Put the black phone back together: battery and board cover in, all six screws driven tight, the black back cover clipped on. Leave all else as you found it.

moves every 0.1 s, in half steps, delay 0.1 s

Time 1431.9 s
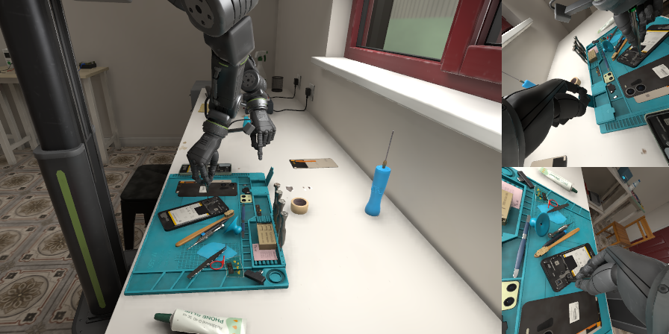C527 R473588409500599515441512420001t514532605i520544606m506548605r492535551l482534546e486488374 L506583447495600499462499592000t528435579i524411604m505467554r492468549l482469546e462491510

R498500502
R498502502
hold
hold
R498502500500506500500
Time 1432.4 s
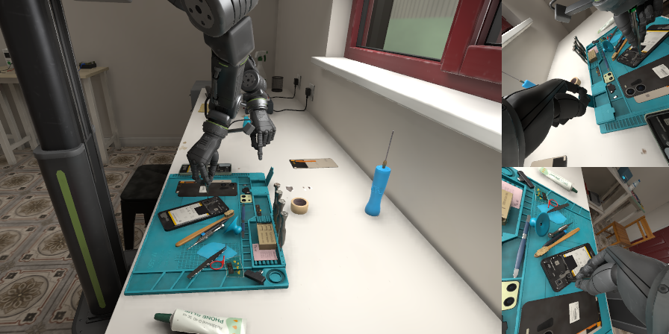C527 R473588409500599515441512420001t514532605i520544606m505548605r492535551l482534546e486488374 L505583447495600499462499592000t528435579i524411604m505467554r492468549l482469546e462491510

R498502500500514500500
R498502500500526500500
R498502500500536500500e496500489
R496502499500544500500
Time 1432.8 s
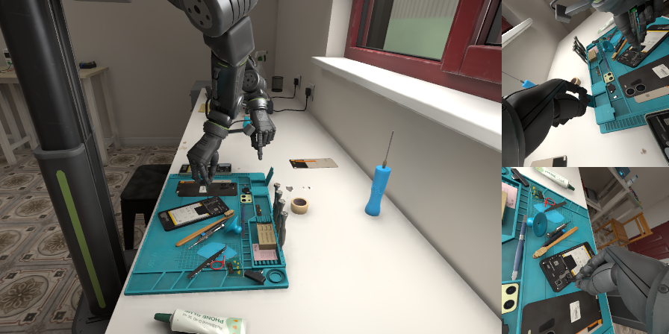C527 R473588409502599515435512425001t514532605i520543605m506548605r492535551l482534546e486488372 L505583447495600499462499592000t528435579i524411604m505467554r492468549l482469546e462491510

R498502500500548500500
R498502500500548500500
R498502500500548500500
R496502499500548500500
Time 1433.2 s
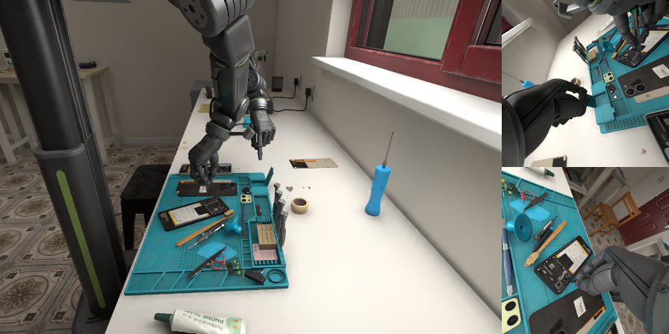C527 R473589409505599514418512444000t514532605i519542605m506548605r492535551l482534546e484488369 L505583447495600499462499592000t528435579i524411604m505467554r492468549l482469546e462491510

R498502500500548500500
R498502500500548500500
R498500500500546500500
R498500500500540500500
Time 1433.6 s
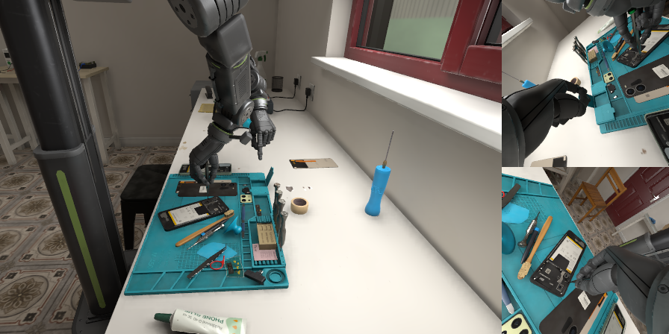C527 R473589409508599512406512467001t515532605i519543605m506548605r492535551l482534546e482488365 L505583447495600499462499592000t528435579i524411604m505467554r492468549l482469546e462491510

R498500500500532500500
R498500500500520500500
hold
hold
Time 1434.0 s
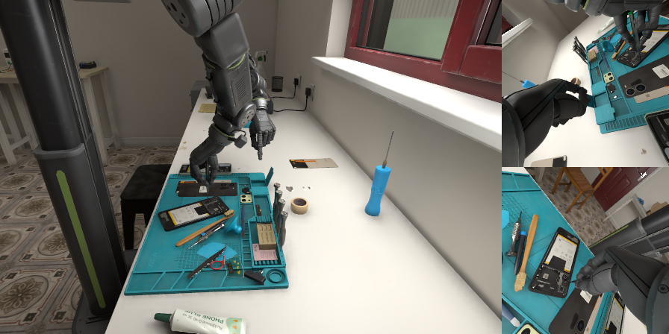C527 R473589408510599511402512483001t515532605i519543605m506548605r492535551l482534546e480488363 L505583447495600499462499592000t528435579i524411604m505467554r492468549l482469546e462491510

R498500502500502498500
hold
hold
hold
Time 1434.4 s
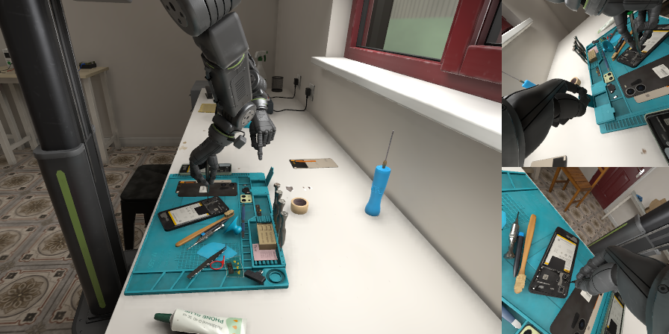C527 R473589408511599511402512484001t515532605i519543605m506548605r492535551l482534546e480488363 L505583447495600499462499592000t528435579i524411604m505467554r492468549l482469546e462491510

R498498502
R498494502
R498490502
R498486502500496500500
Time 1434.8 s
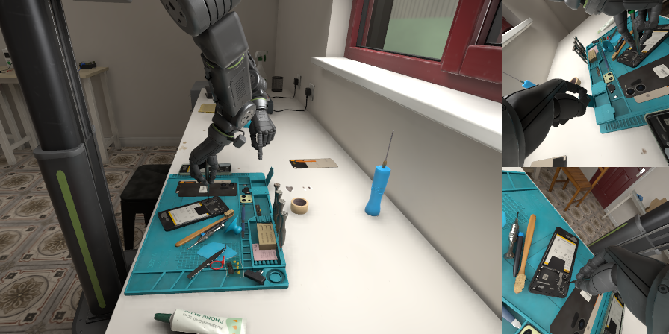C527 R473588409511599511402512484001t515532605i519544606m506548605r492535551l482534546e480487362 L506583447495600499462499592000t528435579i524411604m505467554r492468549l482469546e462491510

R498488500500476500500
R498494500500452500500
R498498502500420500500e529500545
R499500504500398500500
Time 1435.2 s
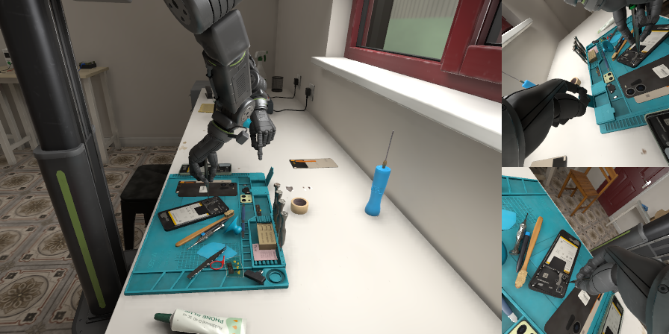C527 R473587408508599513407512464001t515532605i519544606m506548605r492535551l482534546e482487365 L505583446495600499462499592000t528435579i524411604m505467554r492468549l482469546e462491510

R499500504498396500500
R499500504498408500500
R500498502498440500500
R498498500498468500500t499505498i500499500
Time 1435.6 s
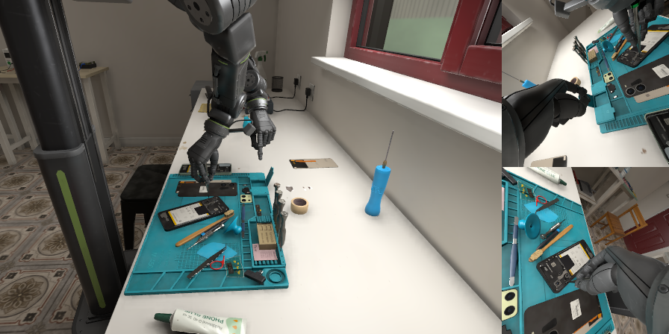C527 R473587409501599515438512423001t515532605i519544606m506548605r492535551l482534546e487487373 L506583447495600499462499592000t528435579i524411604m505467554r492468549l482469546e462491510

hold
hold
hold
hold
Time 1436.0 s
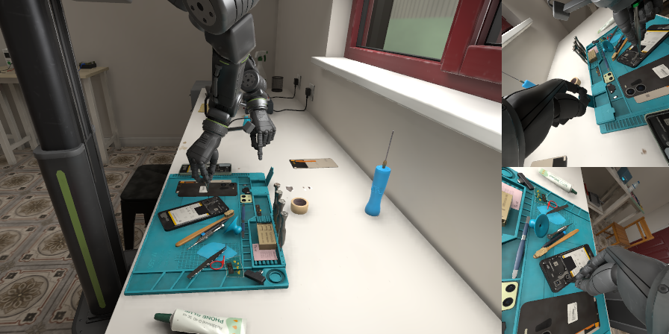C527 R473587409500599515442512420001t515532604i520543606m506548605r492535551l482534546e487487373 L506583446495600499462499592000t528435579i524411604m505467554r492468549l482469546e462491510

hold
hold
R500490500502510500500
R501480496502520502500
R506466491503538505500
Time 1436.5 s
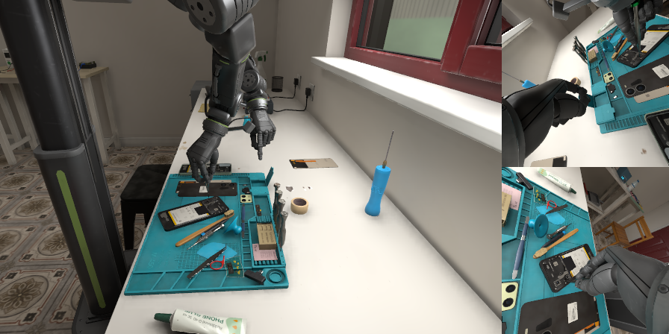C527 R473586409500599515438512422001t515532604i520543606m506548605r492535551l482534546e487487372 L506583447495600499462499592000t528435579i524411604m505467554r492468549l482469546e462491510

R506454485503554507500
R510442477505570507500
R513438470505580507500
R516448460505588507500
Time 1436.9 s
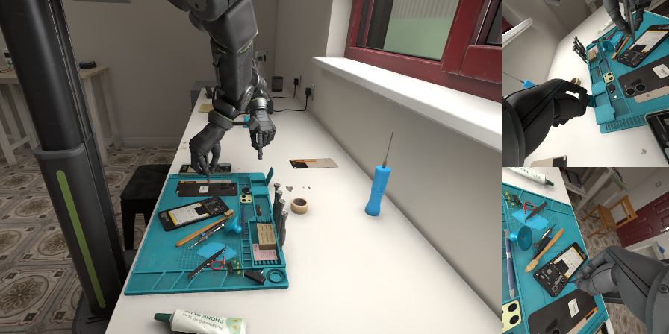C527 R475578405502598517415511448001t515532604i520543606m506548605r492535551l482534546e484481361 L506583447495600499462499592000t528435579i524411604m505467554r492468549l482469546e462491510

R520462449503590505500
R524478439502592502500
R527488431500592500500
R530494428500592500500
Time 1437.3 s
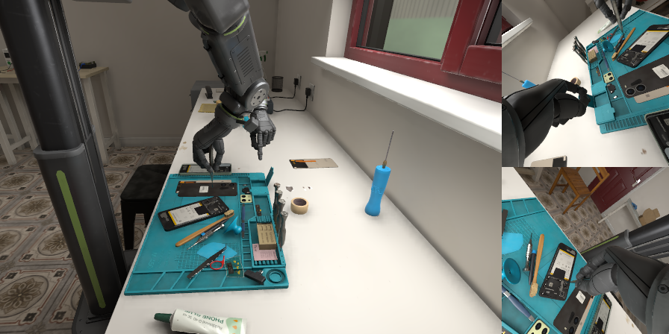C527 R479573396509598516401510496001t515532604i520543606m506548605r492535551l482534546e476474348 L505583447495600499462499592000t528435579i524411604m505467554r492468549l482469546e462491510

R530498428500592500500
R530498426500592500500
R528498425500590500500
R530498428500590498500
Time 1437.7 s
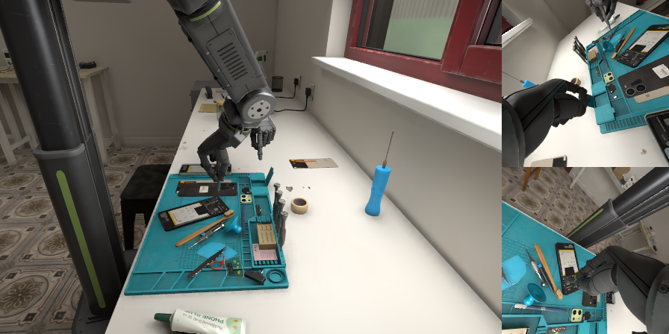C527 R484573384515598509411509545001t515532604i520543606m506548605r492535551l482534546e467470340 L506583447495600499462499592000t528435579i524411604m505467554r492468549l482469546e462491511

R530498428500592498500
R530498428500592498500
R532498428498592500500
R531498430498590500500
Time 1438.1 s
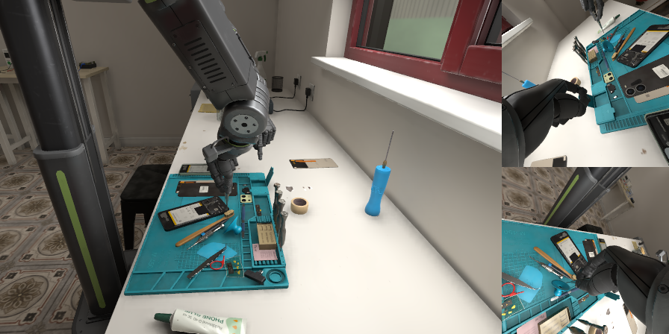C527 R489573372518598501445509583001t515532604i520543606m506548605r492535551l482534546e461466334 L505583447495600499462499592000t528435579i524411604m505467554r492468549l482469546e462491511

R531498430500592500500
R531498430500592498500
R531498430500592498500
R535498433498592498500
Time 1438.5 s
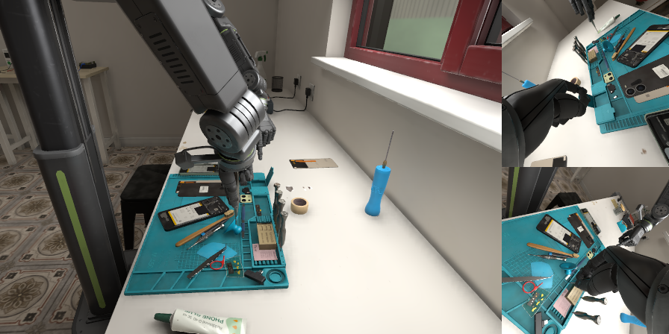C527 R494573360516598492493509599001t515532604i520543606m506548605r492535551l482534546e456463332 L505583447495600499462499592000t528435579i524411604m505467554r492468549l482469546e462491511

R538498441498592500500
R547498457498592500500
R558500479500592500500
R565504498500590498500
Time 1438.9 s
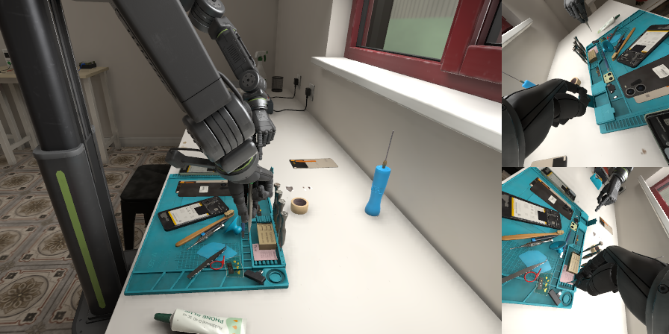C527 R502573352509598484543510590001t515532604i520543606m506548605r492535551l482534546e455463331 L505583446495600499462499592000t528435579i524411604m505467554r492468549l482469546e462491511

R567512513500590498500
R562526520500590498500
R552542518500590500500
R540550514500582500500
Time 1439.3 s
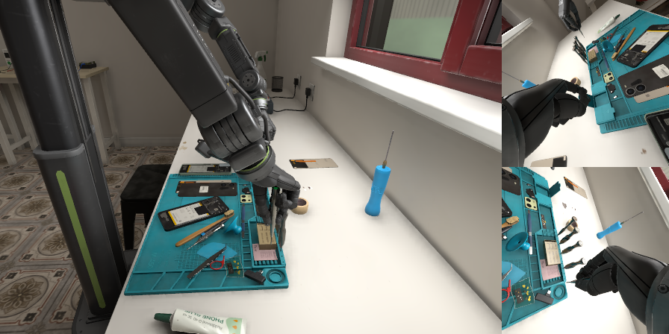C527 R512577353501598482581510558001t515532604i520543606m506548605r492535551l482534546e455469333 L506583447495600499462499592000t528435579i524411604m505467554r492468549l482469546e462491511

R531550511500572500500
R521540509498556498500
R515528510498540498500
R507516507
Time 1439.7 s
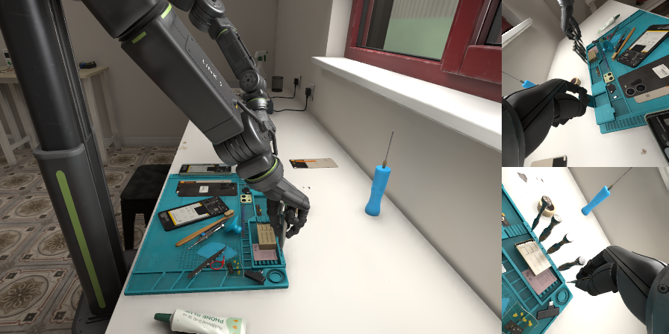C527 R516584354494598483596510527001t515532604i520543606m506548605r492535551l482534546e455479337 L506583447495600499462499592000t528435579i524411604m505467554r492468549l482469546e462491511

R503506507500510498500
hold
hold
hold
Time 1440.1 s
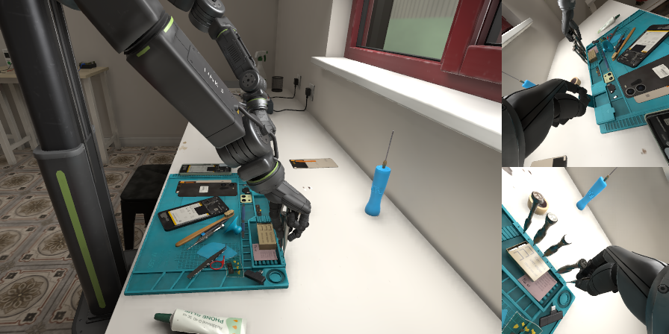C527 R517585354494598483597510522001t515532604i520543606m506548605r492535551l482534546e454481337 L505583447495600499462499592000t528435579i524411604m505467554r492468549l482469546e462491511

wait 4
R498506502
R498510502
R498510502
hold
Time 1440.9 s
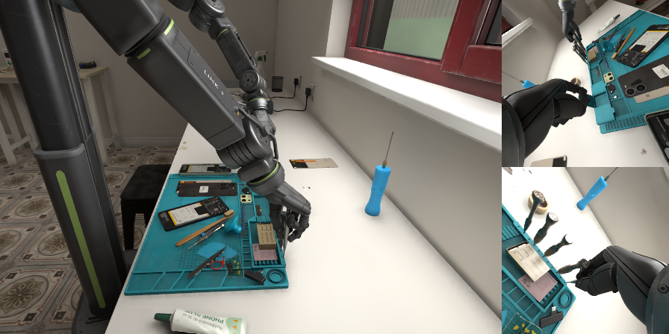C527 R517587355494598483597510522001t515532604i520543606m506548605r492535551l482534546e454482338 L505583447495600499462499592000t528435579i524411604m505467554r492468549l482469546e462491511

hold
hold
R498498502
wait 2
R498504502
R498508502
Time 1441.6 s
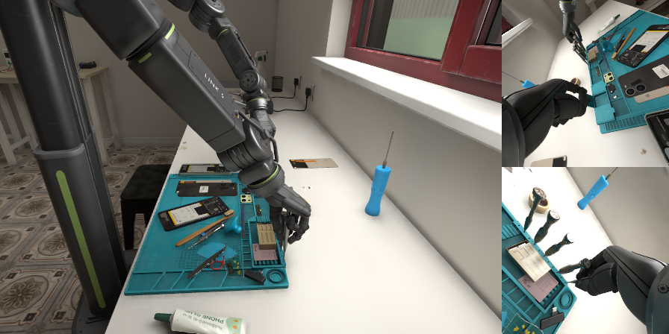C527 R517587355494598483597510522001t515532604i520543606m506548605r492535551l482534546e454483338 L505583447495600499462499592000t528435579i524411604m505467554r492468549l482469546e462491511

R498508502
hold
hold
hold
